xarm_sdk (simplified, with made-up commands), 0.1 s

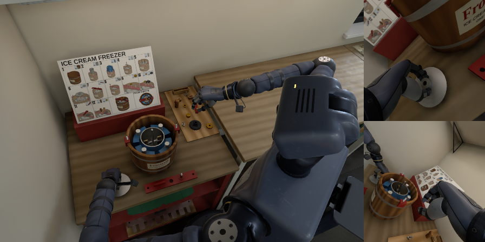R 449 -200 304, 35 24 -90, 74 52 43, 6, tips 15 32 125, 15 62 126, 6 44 74, -10 40 66, -22 39 59. L 566 198 26, 0 0 -100, -77 64 0, 22, tips 15 -27 124, 23 -65 125, 6 -64 125, -10 -42 57, -22 -41 52. Base. Camera 105 395 1063, 36 -51 -78, -77 -64 6
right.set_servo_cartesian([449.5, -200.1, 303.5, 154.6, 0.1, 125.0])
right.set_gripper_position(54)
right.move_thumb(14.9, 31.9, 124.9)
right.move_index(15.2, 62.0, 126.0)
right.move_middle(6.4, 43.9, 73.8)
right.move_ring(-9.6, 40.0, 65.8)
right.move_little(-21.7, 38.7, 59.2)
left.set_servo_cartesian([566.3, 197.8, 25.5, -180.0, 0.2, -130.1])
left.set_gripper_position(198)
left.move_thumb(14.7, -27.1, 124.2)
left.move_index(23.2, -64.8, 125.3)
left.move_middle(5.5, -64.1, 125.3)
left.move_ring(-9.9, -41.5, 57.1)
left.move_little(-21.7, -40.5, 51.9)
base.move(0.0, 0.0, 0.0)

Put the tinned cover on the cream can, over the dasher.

right.set_servo_cartesian([449.9, -200.2, 303.2, 154.7, 0.1, 125.0])
right.set_gripper_position(55)
right.move_thumb(14.7, 31.7, 125.0)
right.move_index(15.0, 61.9, 126.0)
right.move_middle(6.3, 43.9, 74.0)
right.move_ring(-9.7, 39.9, 65.8)
right.move_little(-21.4, 38.9, 58.9)
left.set_servo_cartesian([565.4, 197.4, 43.4, -180.2, 0.2, -130.1])
left.set_gripper_position(66)
left.move_thumb(17.9, -54.8, 114.5)
left.move_index(21.4, -51.0, 121.1)
left.move_middle(5.4, -50.4, 119.6)
left.move_ring(-10.0, -41.7, 56.9)
left.move_little(-21.4, -40.6, 51.8)
